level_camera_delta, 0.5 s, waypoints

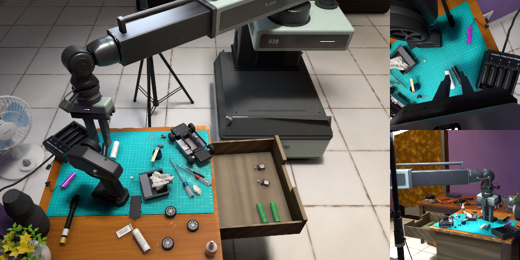R -275 703 600, 5 98 -19, -98 9 16, 27. Camera 1176, 0 74 68, 100 0 0

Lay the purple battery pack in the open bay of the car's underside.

R422506418499534495500
